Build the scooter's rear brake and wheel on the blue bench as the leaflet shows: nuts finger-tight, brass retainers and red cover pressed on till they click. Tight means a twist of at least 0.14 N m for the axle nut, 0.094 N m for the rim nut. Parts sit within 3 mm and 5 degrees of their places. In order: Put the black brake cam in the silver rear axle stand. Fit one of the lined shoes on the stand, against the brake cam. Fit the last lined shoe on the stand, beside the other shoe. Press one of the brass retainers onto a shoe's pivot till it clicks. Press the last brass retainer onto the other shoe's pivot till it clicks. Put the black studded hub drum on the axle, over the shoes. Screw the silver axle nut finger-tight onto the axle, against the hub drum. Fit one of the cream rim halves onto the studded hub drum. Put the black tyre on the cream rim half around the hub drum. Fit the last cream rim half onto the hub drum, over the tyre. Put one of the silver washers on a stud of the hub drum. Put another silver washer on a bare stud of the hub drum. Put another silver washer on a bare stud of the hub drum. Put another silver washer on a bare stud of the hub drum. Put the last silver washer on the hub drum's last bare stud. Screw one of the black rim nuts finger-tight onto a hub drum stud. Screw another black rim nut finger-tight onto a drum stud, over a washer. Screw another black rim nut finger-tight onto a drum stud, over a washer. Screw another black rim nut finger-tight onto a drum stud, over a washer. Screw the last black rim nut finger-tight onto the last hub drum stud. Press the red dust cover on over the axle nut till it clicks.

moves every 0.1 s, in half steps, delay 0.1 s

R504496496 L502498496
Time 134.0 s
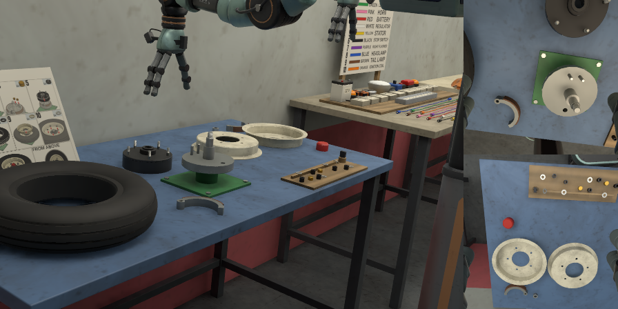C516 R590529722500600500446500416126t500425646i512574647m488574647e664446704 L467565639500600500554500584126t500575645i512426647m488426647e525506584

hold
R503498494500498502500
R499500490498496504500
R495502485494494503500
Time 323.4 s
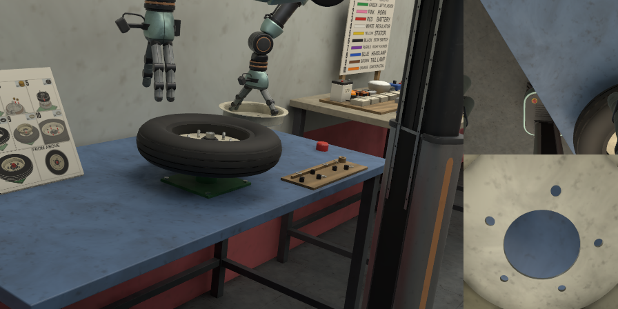C516 R526598748500600501423500564126t500414634i512589640m488589639e568472754 L468550552500600500465500594126t500575645i512426647m488426647e546491564

R448442409500476500500t500461460i500524472
R450442409500476500500t500461460i500524472
R453440407498474500500t500461460i500524472m500538455
R457444407498474500500t500461460i500524472
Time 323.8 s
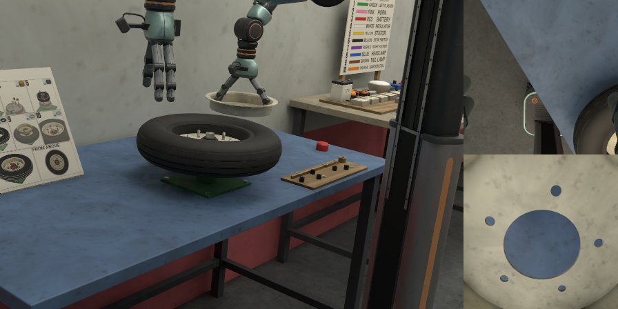C516 R515587729500600501413500549126t500414634i512589640m488589639e560468755 L467550552500600500465500594126t500575645i512426647m488426647e547491564

R461452408500476502500t500461460i500524472
R465468406500476502500t500461460i500524472
R469484405500476500500t500461460i500524473m500538455
R470494397500476500500t500461460i500524473
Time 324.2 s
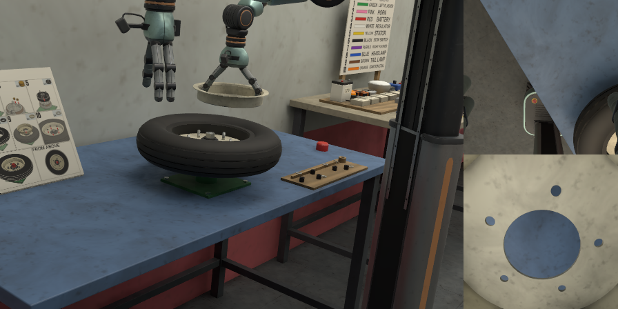C516 R507579710500600500406500533126t500414634i512589640m488589639e566487747 L468550552500600500465500594126t500575645i512426647m488426647e547491564

R470494391500476500500t500461460i500524473
R473496387500476500500t500461460i500524473m500538455
R475496383500476500500t500461460i500524473
R481494386500476502500t500461460i500524473 L504498498
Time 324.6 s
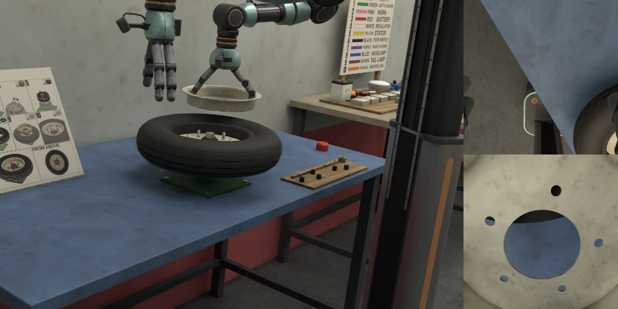C516 R500579688501600500401500515126t500414634i512589640m488589639e570515721 L467550552500600500465500594126t500575645i512426647m488426647e547491564

R483494386500476502500t500461460i500524472
R489496386500476500500t500461460i500524472
R491496385500476500500t500461460i500524472m500538454
R493496385500474502500t500461460i500524472
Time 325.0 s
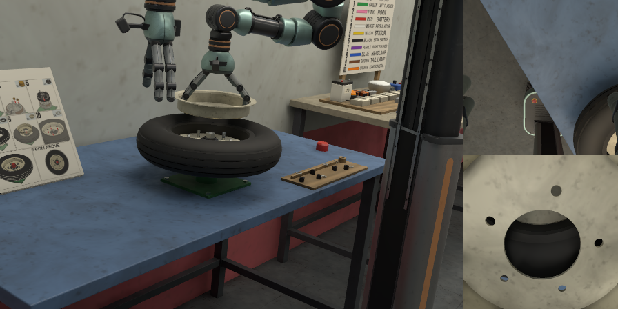C516 R496579664500600500400500498126t500414634i512589640m488589639e570526691 L468550552500600500465500594126t500575645i512426647m488426647e547491564

R495498385500474502500t500461460i500524472
R500514418500478500500t500461460i500524473
R500532456500484500500t500461460i500524473
R503532490500490500500t500461460i500523473
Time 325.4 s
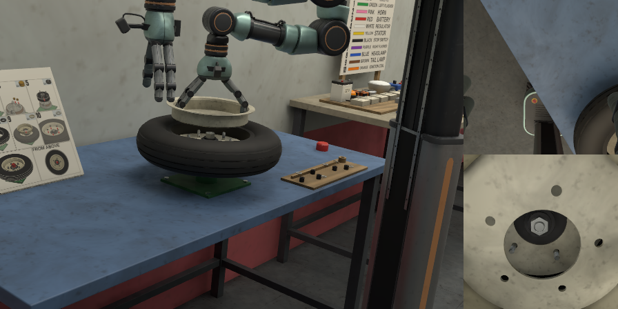C516 R495582644500600500402501480126t500414634i512589640m488589639e570527671 L468550552500600500465500594126t500575645i512426647m488426647e547491564

Rt500461460i500523473
Rt500461460i500523473
Rt500461460i500523473
R502496498t500461460i500523473
